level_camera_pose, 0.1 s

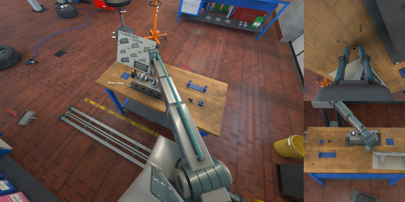R 13 747 750, 0 100 0, -88 0 -48, 26. Base. Head 27 60. Camera 777, 0 87 50, 100 0 0
R503687437500600500412500452026 B500500500 E500500

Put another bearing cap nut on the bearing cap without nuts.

R503690437500600500412500452026
